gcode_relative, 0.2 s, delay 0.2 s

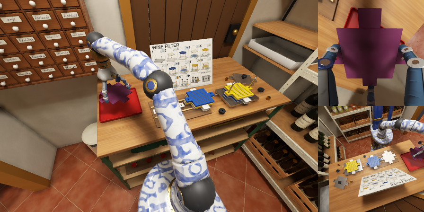R 593 223 132, -1 0 -100, -4 100 0, 142, tips 0 -82 146, 67 37 147, -69 39 147. Base. Camera 17 130 592, 65 -18 -74, -27 -96 0

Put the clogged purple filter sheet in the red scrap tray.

G91 G1 X6.0 Y1.2 Z-25.8 A0.0 B0.0 C0.0 S128.6
